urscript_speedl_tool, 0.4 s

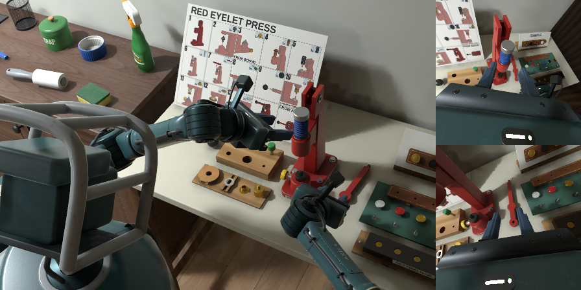R 163 988 768, 44 57 70, 81 8 -58, 36. L 44 799 810, 68 58 46, 57 0 -82, 48. Base. Camera 1877, -7 72 69, 99 10 0

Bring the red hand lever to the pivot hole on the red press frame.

speedl(in_tool([-0.056, -0.002, 0.049, -0.17, 0.02, -0.09]), a=5) # right
rq_move(172) # right
speedl(in_tool([0.000, 0.000, 0.000, 0.00, 0.00, 0.00]), a=5) # left
rq_move(143) # left
set_base([0.000, 0.000, 0.000])
